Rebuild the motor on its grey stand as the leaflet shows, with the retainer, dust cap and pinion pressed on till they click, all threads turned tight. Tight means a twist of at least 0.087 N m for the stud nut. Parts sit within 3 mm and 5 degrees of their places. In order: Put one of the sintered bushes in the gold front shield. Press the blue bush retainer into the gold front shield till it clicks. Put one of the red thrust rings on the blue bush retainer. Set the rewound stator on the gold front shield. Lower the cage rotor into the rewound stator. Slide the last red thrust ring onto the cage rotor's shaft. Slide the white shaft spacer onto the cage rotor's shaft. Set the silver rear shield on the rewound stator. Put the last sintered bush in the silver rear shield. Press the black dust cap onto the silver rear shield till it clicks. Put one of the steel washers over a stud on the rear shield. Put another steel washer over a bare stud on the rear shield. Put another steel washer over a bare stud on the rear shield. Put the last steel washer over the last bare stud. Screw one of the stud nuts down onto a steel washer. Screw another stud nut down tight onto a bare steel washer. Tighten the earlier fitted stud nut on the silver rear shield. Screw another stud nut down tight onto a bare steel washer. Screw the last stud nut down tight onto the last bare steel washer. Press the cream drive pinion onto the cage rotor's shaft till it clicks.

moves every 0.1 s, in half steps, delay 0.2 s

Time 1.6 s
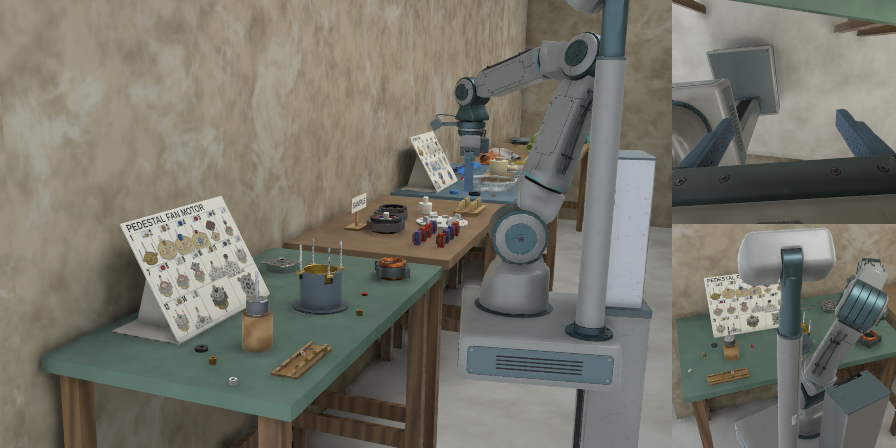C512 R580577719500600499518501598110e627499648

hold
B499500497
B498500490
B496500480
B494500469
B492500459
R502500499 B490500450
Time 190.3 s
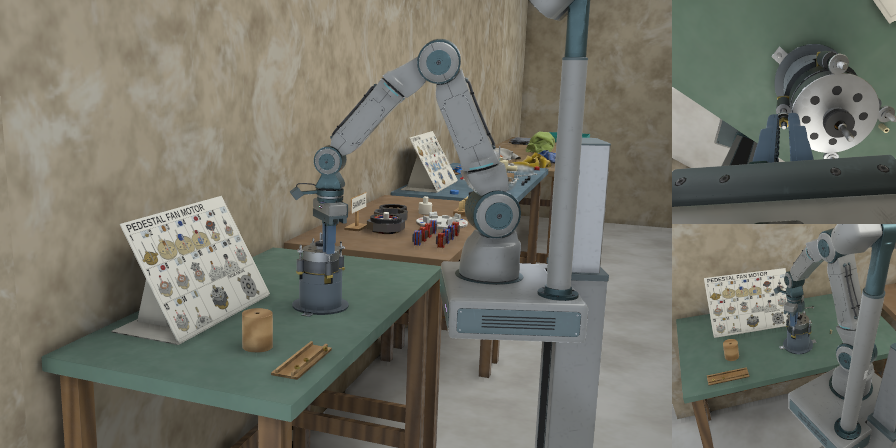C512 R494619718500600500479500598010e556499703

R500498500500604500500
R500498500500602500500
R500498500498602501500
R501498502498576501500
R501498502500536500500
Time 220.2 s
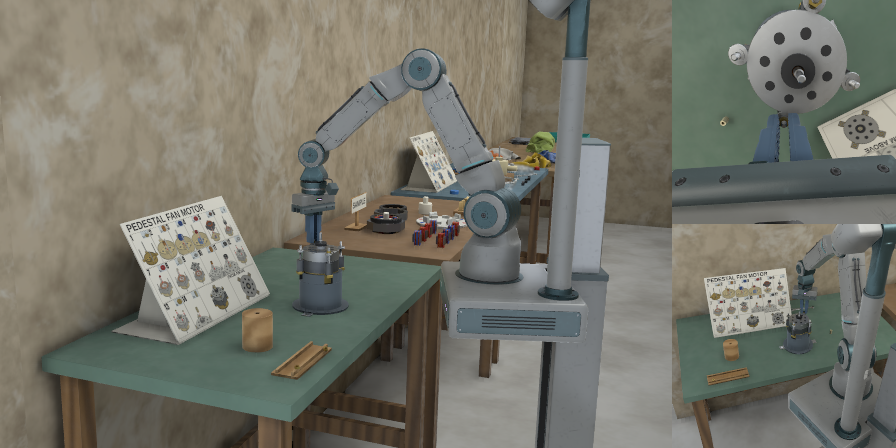C512 R484618743501600500423500436010e550505726

R500500500500550500500
R500500500498588501500
R500500500498606501500e491498471
R500500500500610500500
R500500500500610500500
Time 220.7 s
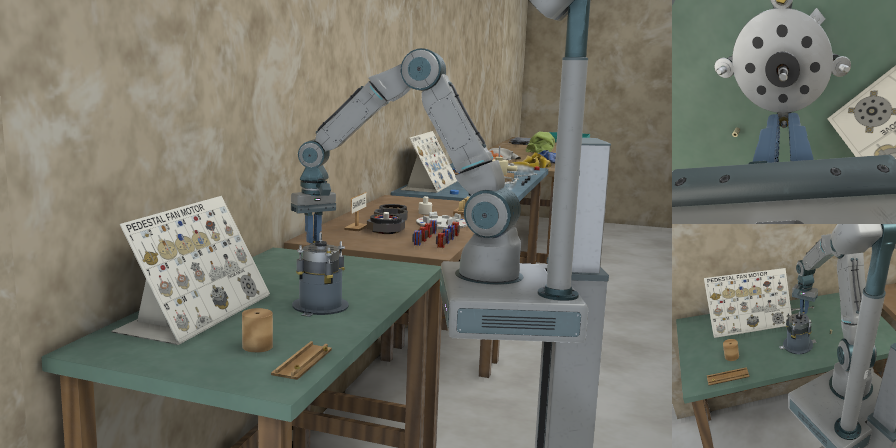C512 R484618743500600499403500474010e549505723

R500500500500610500500
R500500500500610500500
R500502500500610500500
R500502500498610501500
R500502500498610501500
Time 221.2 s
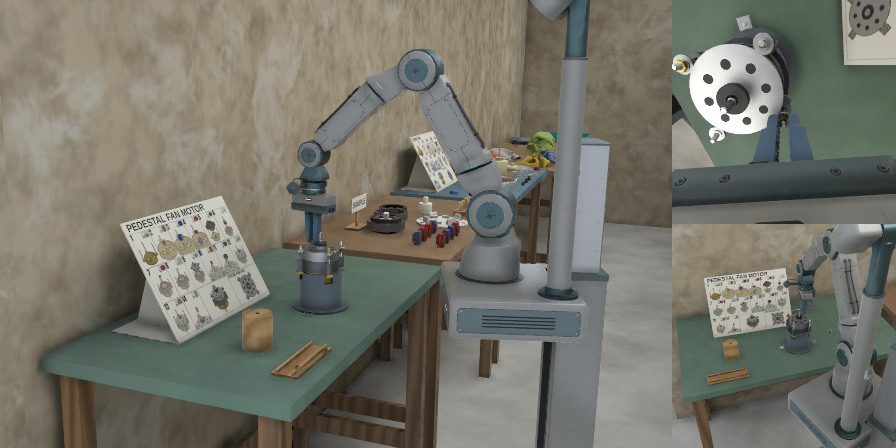C512 R484618743500600500427500568010e547505716

R500502500500610500500
R500502500500608500500
R500502500500608500500
R500502500498610501500
R500502500498610501500
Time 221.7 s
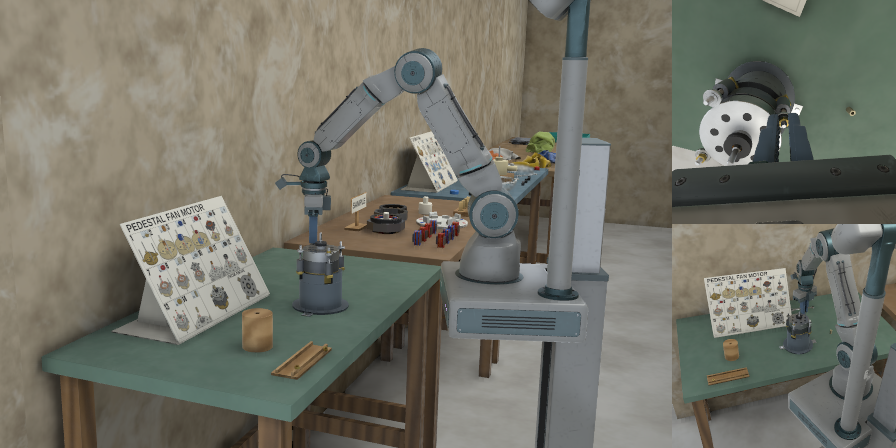C512 R484618744500600500518500598010e545505710

R498502501500610500500
R498502501500610500500e484508465
R498502501500610500500
R498502501499610503500
R498502501499610503500
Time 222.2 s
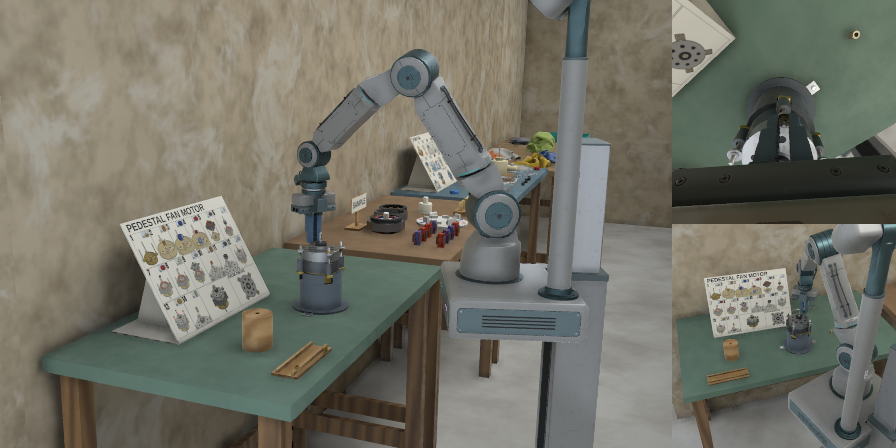C512 R484618744500600500593500537010e541507703

R498502501500610500500
R498502501500608500500
R498502501501608502500
R498502501501610502500
R498502501500610500500e478524459
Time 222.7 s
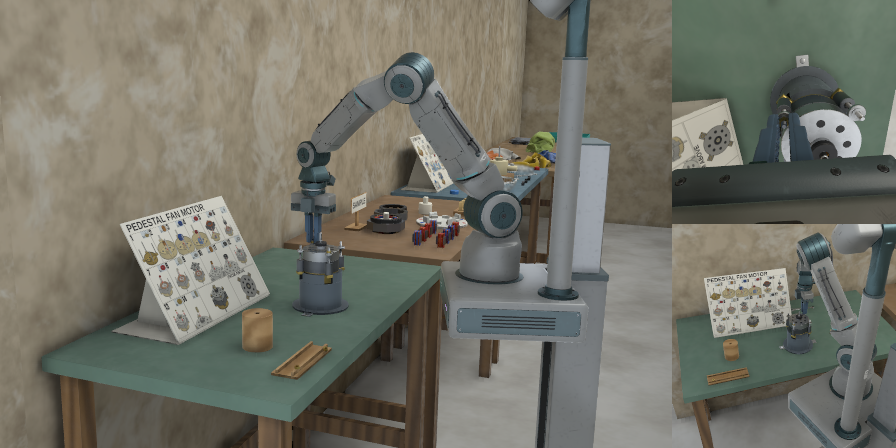C512 R484618744500600500581500442010e538510694

R498502501500600500500
R498502501501560502500
R498502501501522502500
hold
hold
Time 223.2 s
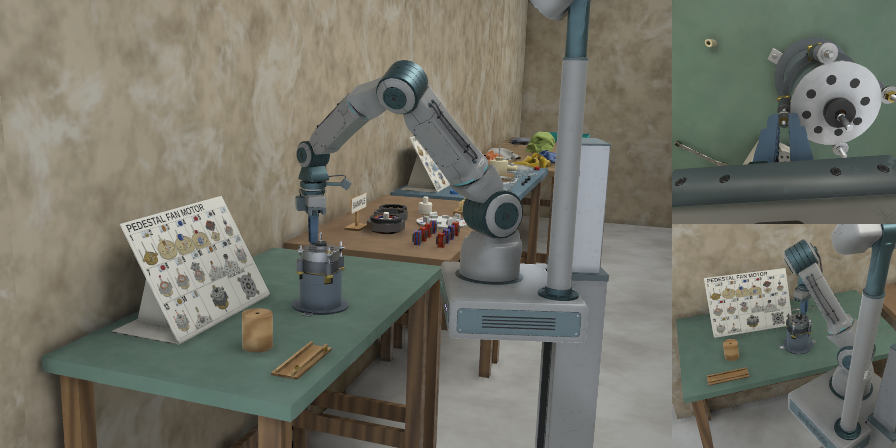C512 R484618744500600500517500401010e534514687

R500500500500500500500
hold
hold
hold
R500500500500500500510
hold
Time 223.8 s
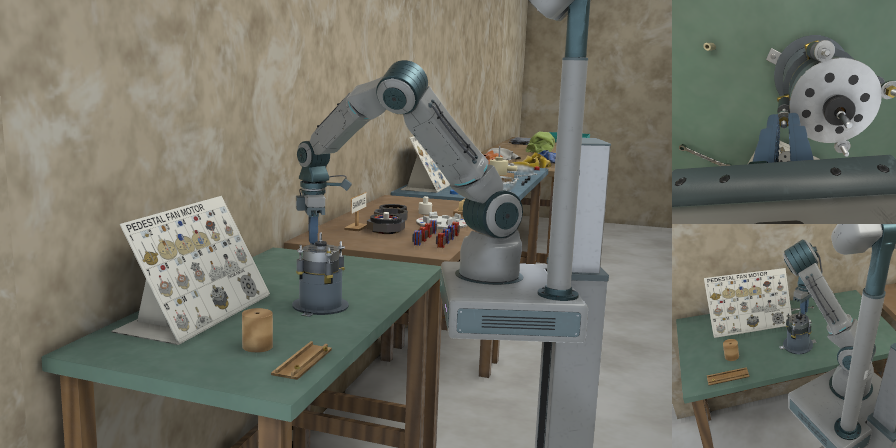C512 R484618744500600500516500401010e534514687

hold
hold
R500500500500494500500
R498500501500456500500
R499502503500416500500
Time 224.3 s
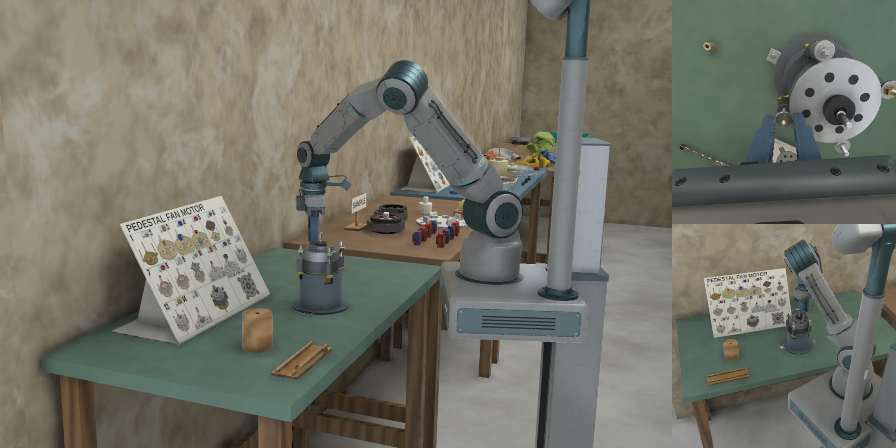C512 R484618744501600500517500402020e534514687

R501500502500396500500
R500500500500392500500
R500500500502390499500
R500500500502390499500
R500500500500390500500
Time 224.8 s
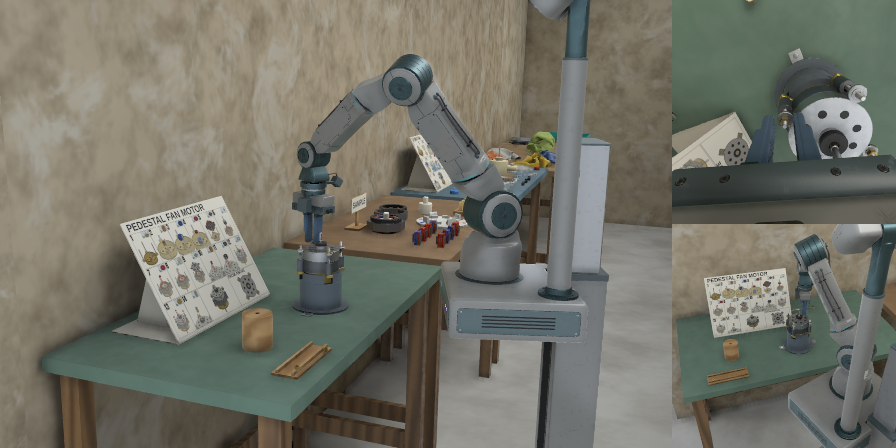C512 R484619744500600501588500452020e538509696

R500500500499390498500
R500500500500390500500
R500500500500390500500
R502498499502390499500
R500500500502390499500
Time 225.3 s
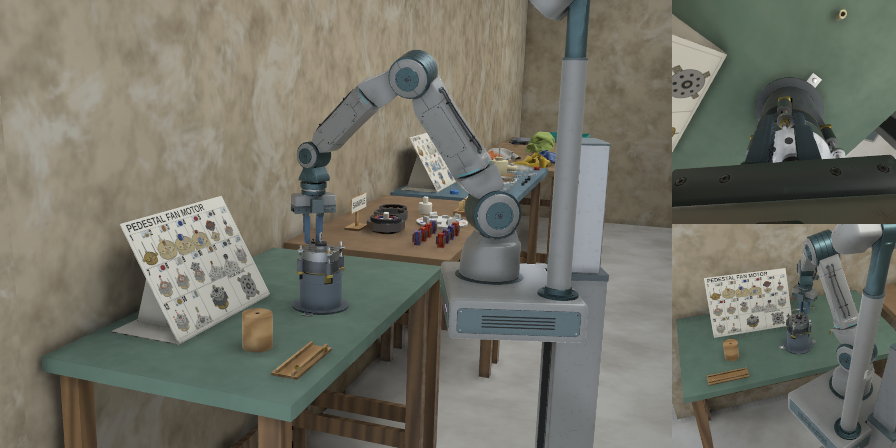C512 R484619744500600500587500549020e542506705

R500500500500392500500
R500500500500392500500
R500500500502390499500
R500500500502390499500e506498517
R500500500501390497500
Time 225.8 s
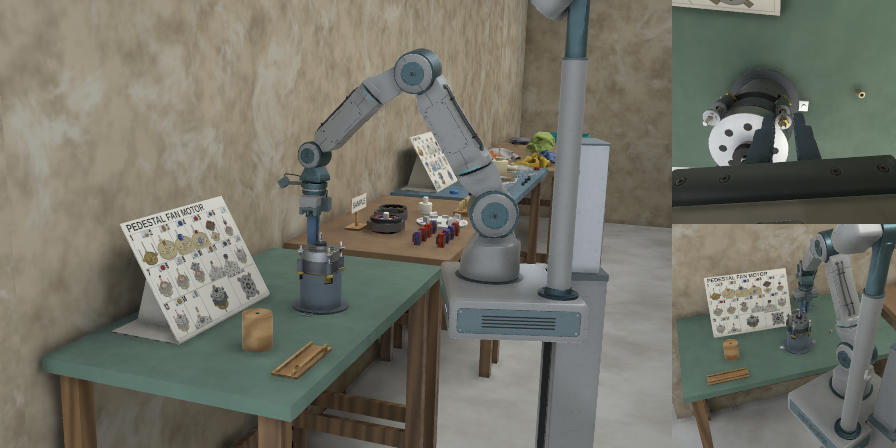C512 R484619744499600500506500600020e546505712

R500500500499390498500
R500500500500390500500
R500500500500392500500
R502500499502392499500
R502500499502390499500
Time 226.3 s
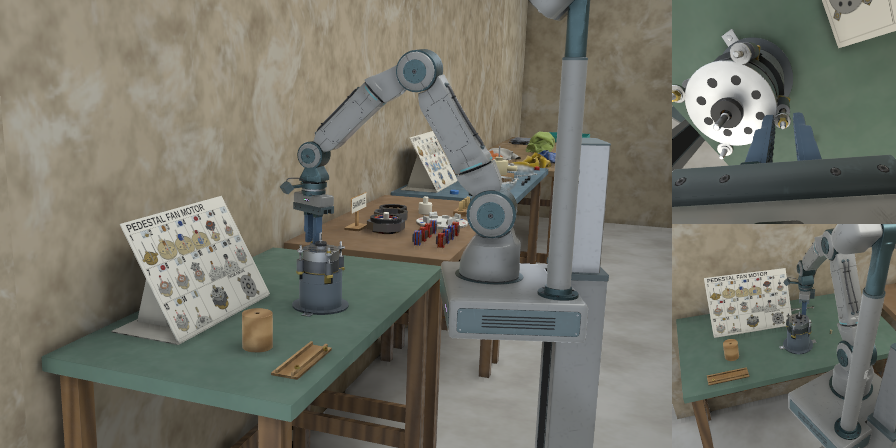C512 R484619744500600499419500558020e547505718

R500500500500390500500
R500500500500390500500
R500502500500390500500
R502502499500396500500
R500500500500432500500
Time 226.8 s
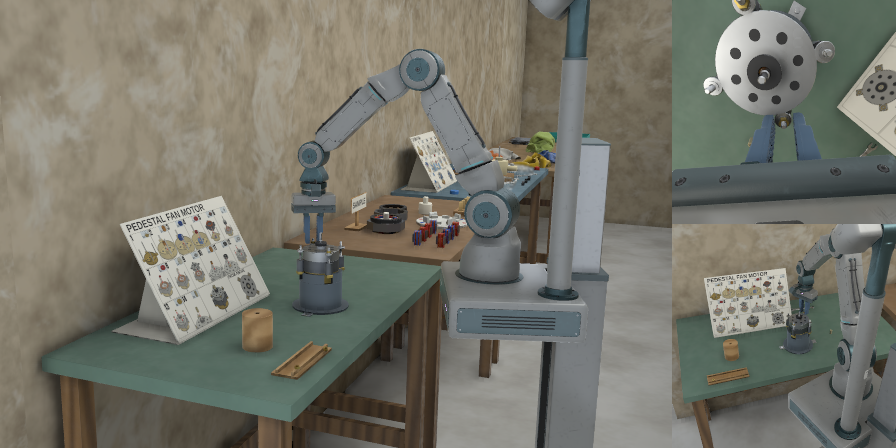C512 R484619743500600500407500462020e549505725

R500500500500472500500
hold
hold
R500500500500502500489
hold
hold
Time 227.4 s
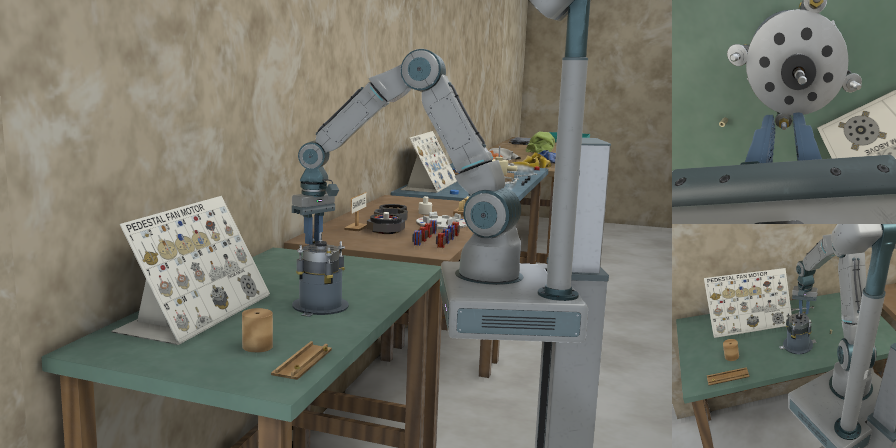C512 R484619743501600499423500436020e550505727

R500500500500500500500
hold
hold
R500500500500546500495
R500500500500592500495
R500500500500612500495
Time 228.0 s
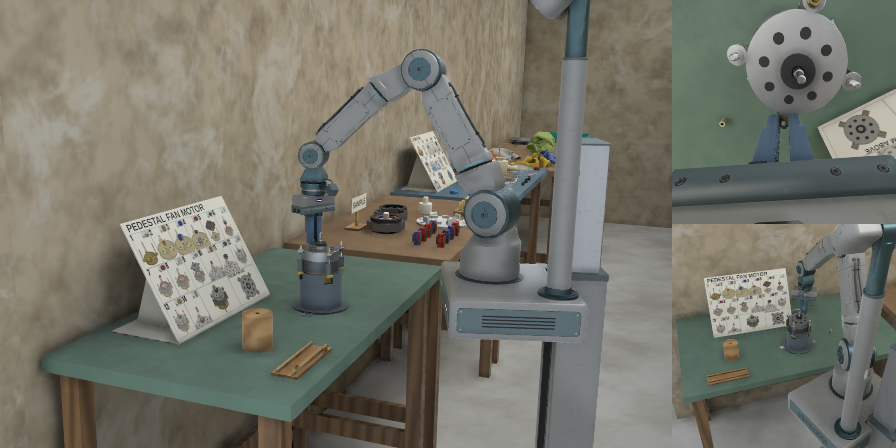C512 R484619743500600500416500446009e550505726

R500500500500614500500
R500500500500614500500
R502500499500614500500e490500468
R502500499500614500500
R502500499500614500500
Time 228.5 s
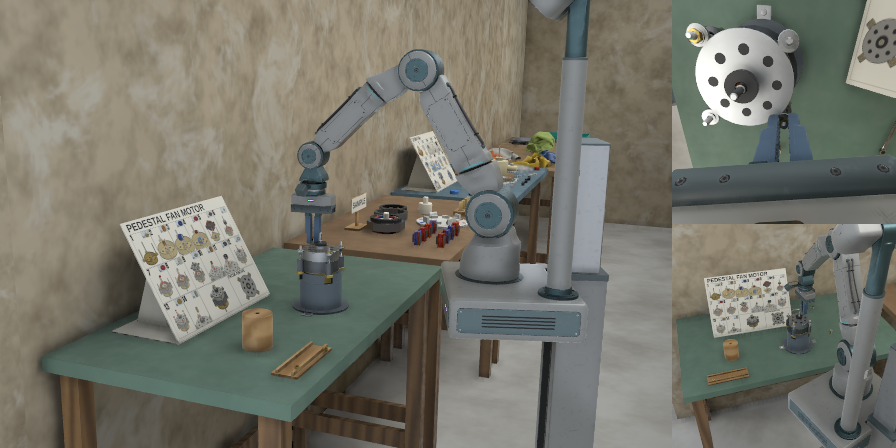C512 R484619743501600500410501545009e547505719

R502500499500614500500
R502500499500614500500
R502500499500614500500
R502500499499614498500
R502500499499614498500
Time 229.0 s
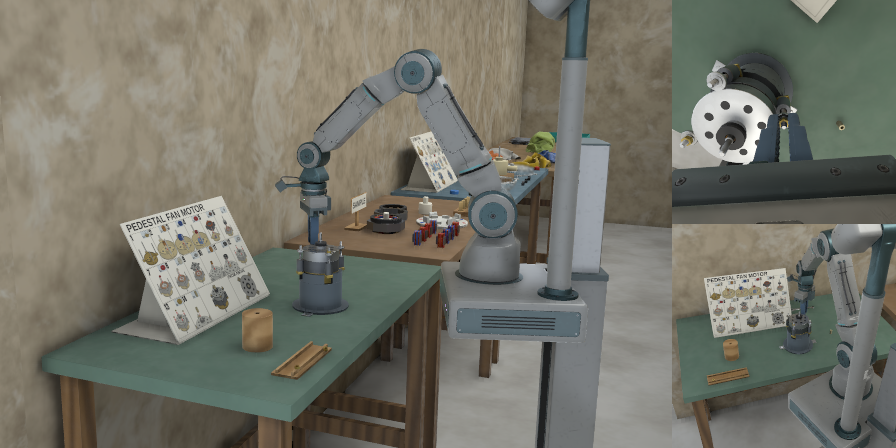C512 R484619744501600500494500600009e545505713

R502500499500614500500
R502500499500614500500
R502500499500614500500
R502500499500614500500
R502500499500610500500e485510467
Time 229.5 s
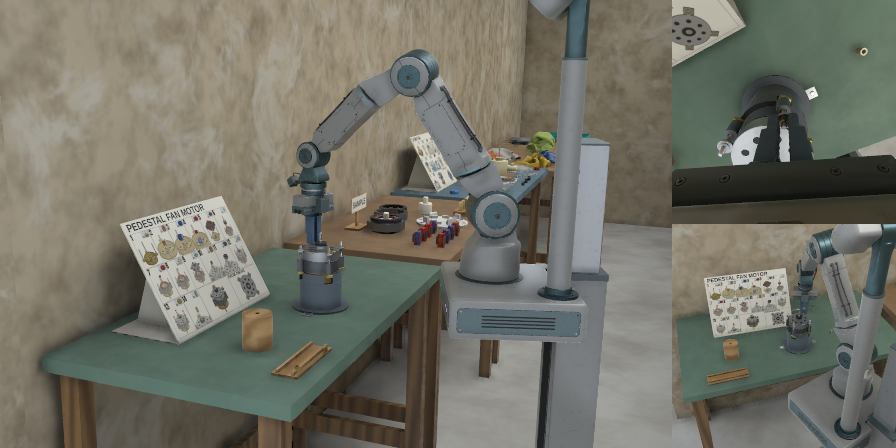C512 R484619744501600499583500556009e542506706

R502500499500590500500
R502500499500570500500
R502500499500560500500
R502500499500556500500
R502500499500556500500
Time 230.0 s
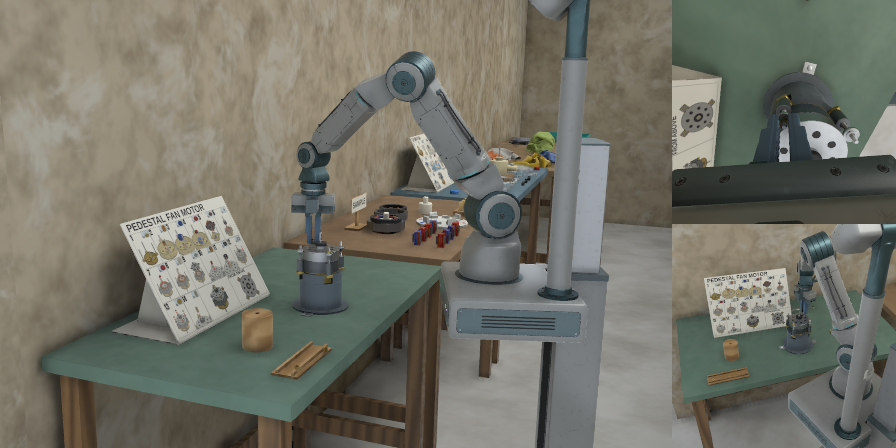C512 R484619744501600499598499481009e540508699

R502500499500556500500
R502500499500558500500
R502500499500554500500
R502500499500534500500
hold
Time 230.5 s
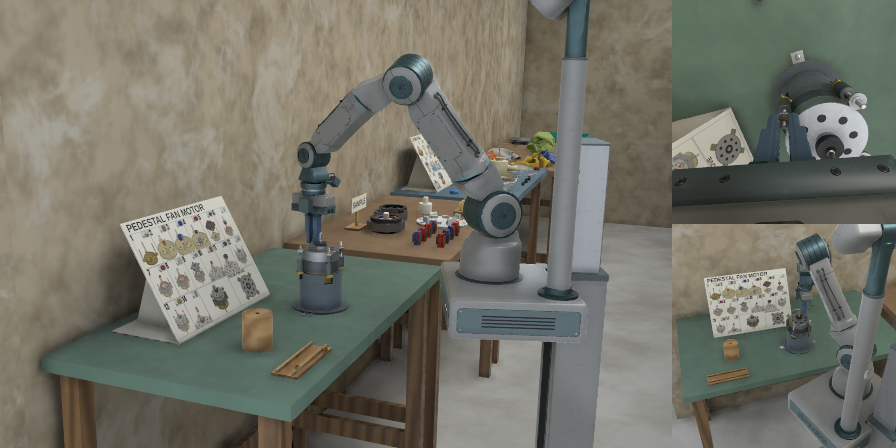C512 R484619744500600499577499436009e538510695

hold
R502500499500500500510
hold
R500500500
hold
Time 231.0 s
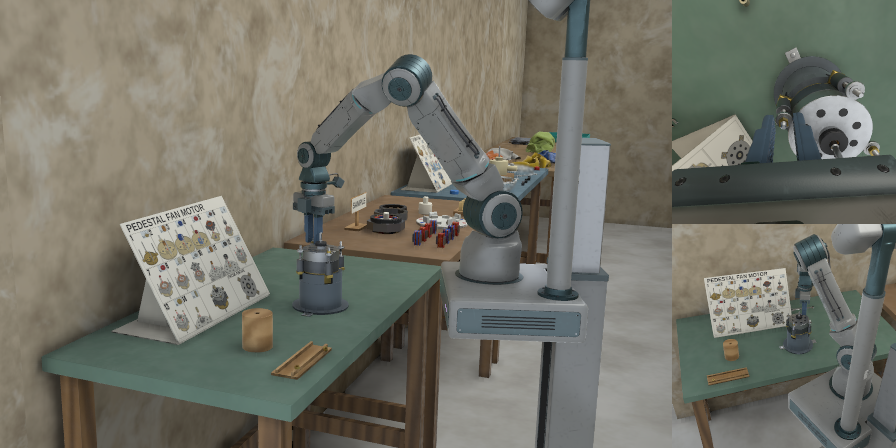C512 R484619743500600499573499431019e537510695

hold
R500490500
R501478502
R501468502
R501458497500496500500
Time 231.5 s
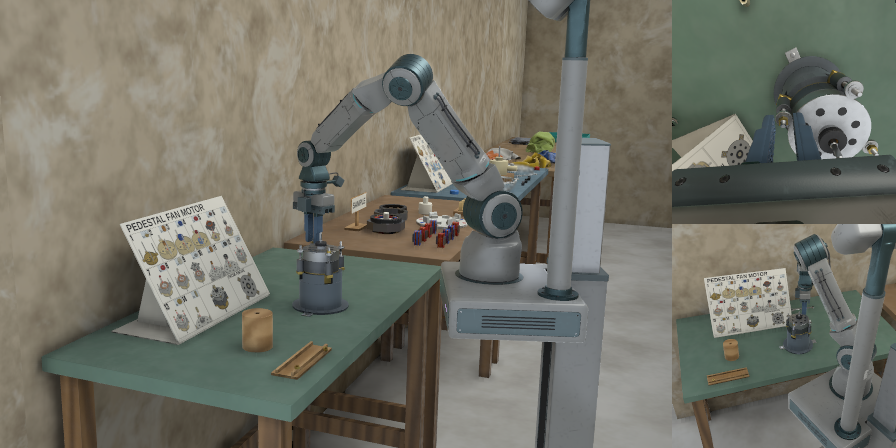C512 R484617744500600499573499431019e539509695

R506442486500480500500
R511430475500464500500
R515442468500448500500
R515466462500438500500
R516486457500434500500
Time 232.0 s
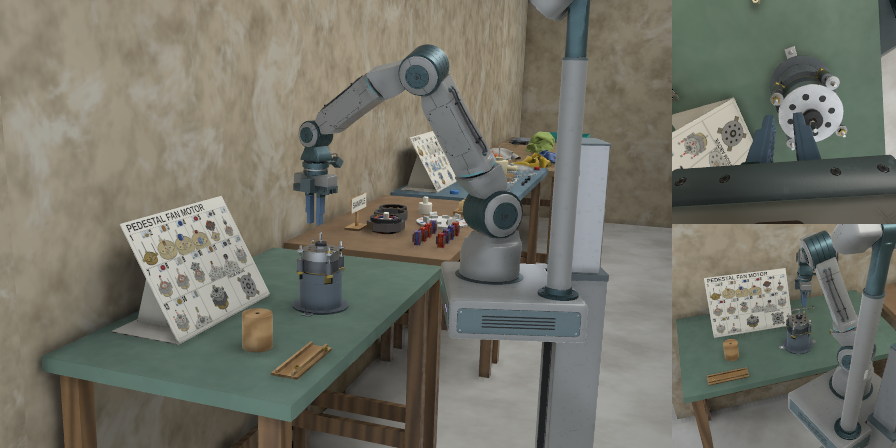C512 R486602739500600499587500451019e550503695

R516494459500436500500
R516500459500436500500
R516508457499436498500
R517514457500434500500
R516520459500436500500
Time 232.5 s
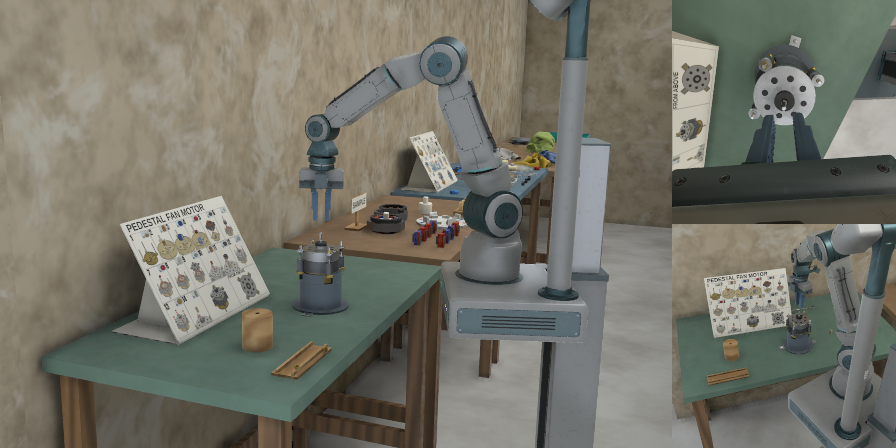C512 R490601728500600499600500509019e559499697

R517528461500438500500
R514534464502444499500
R512542471500456500500
R508542480500470500500
R504528492500486500500
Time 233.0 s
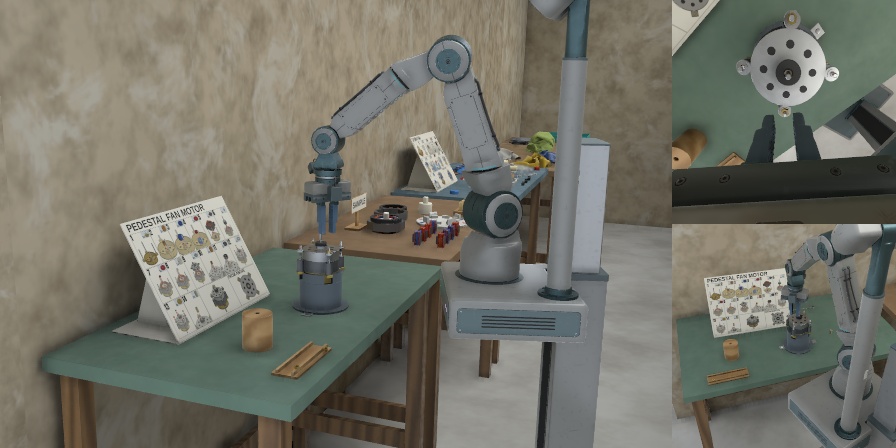C512 R494609718500600500582500558019e561498697

hold
hold
hold
R499512503500498500500
R499524504500496500500
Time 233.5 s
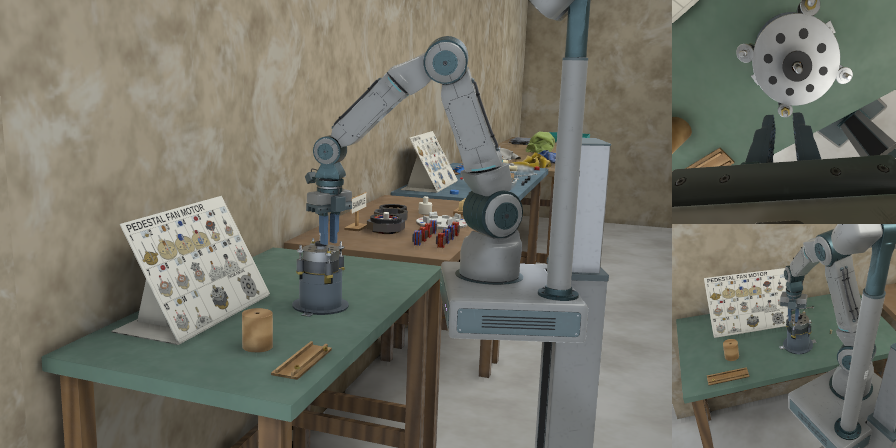C512 R494613717500600500578500563019e559499697

R501530504e478510490
R501526502
R502516499
hold
hold
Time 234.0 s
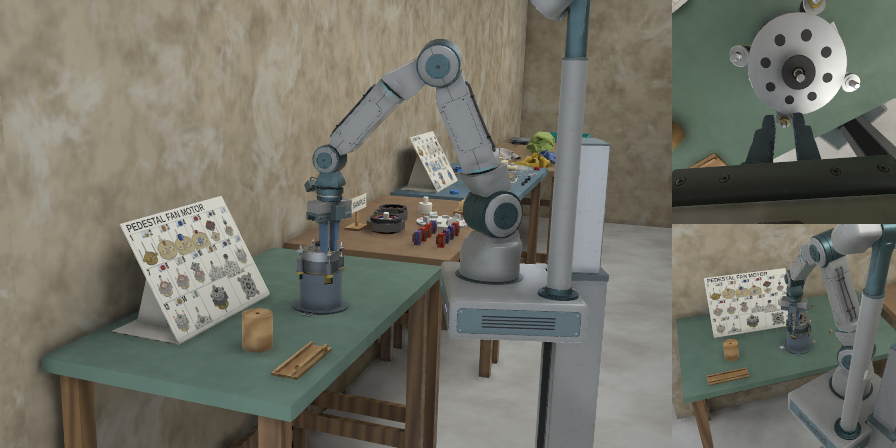C512 R494619718500600500577500564019e555500695

hold
R500500500500500500490
hold
hold
R500500500500500500497
hold
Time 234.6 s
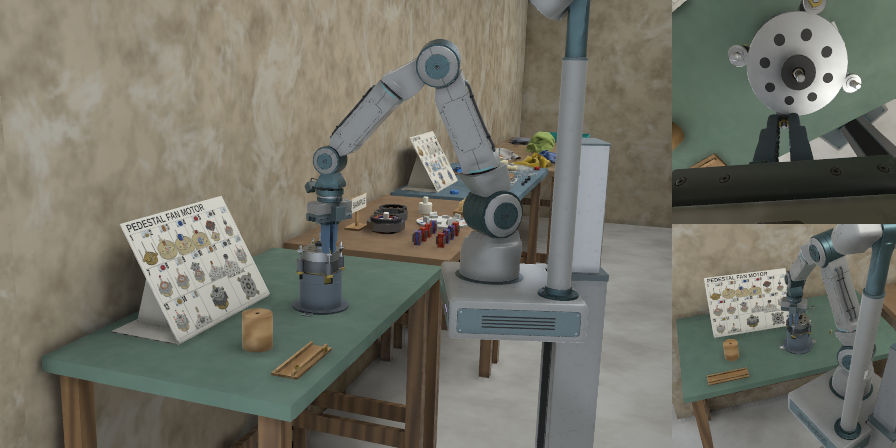C512 R494619718500600500577500564010e555500695

hold
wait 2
R500500500500542500495
R500500500500580500500
R500500500500584500500
R500500500500568500500
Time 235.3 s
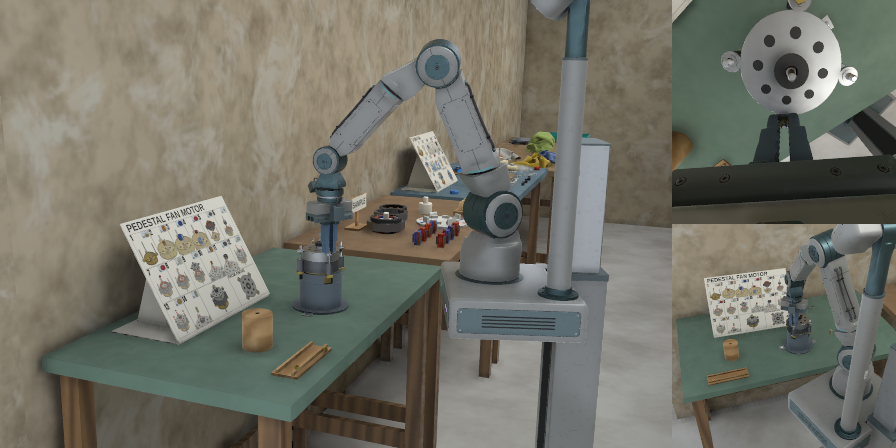C512 R494619718500600500592500540009e555501694

R498500501498558501500
R498500501498556501500
R498500501500558500500
R498500501501556502500
R498500501501542502500
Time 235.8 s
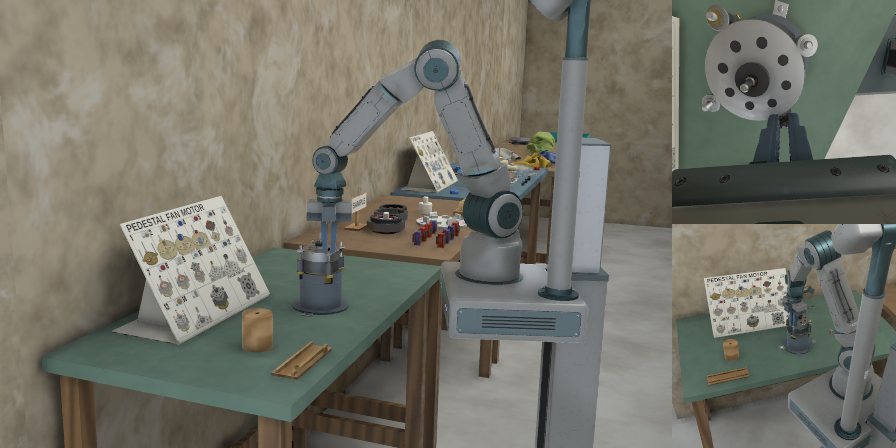C512 R494619718500600499599499484009e554502690

R498500501500528500500
R498500501500520500500
R498500501500518500500
R500500500501520502500
R500500500501520502500
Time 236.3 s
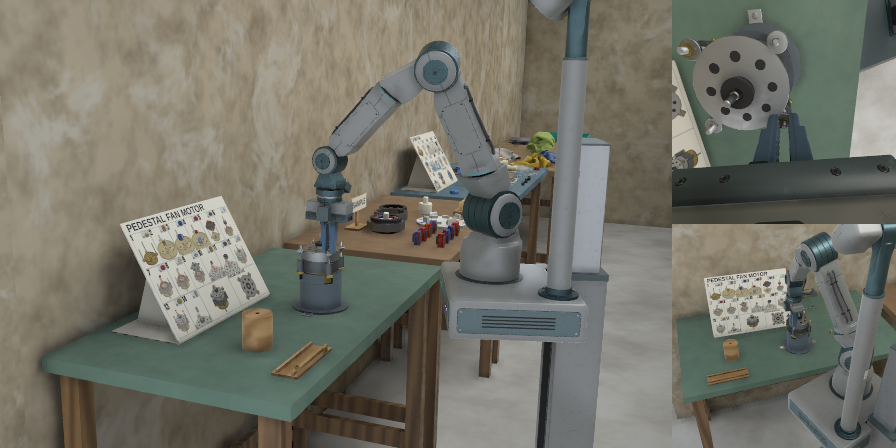C512 R494619718500600500591499458009e553502688

hold
R500500500500504500500
hold
hold
R498500501500500500510
hold
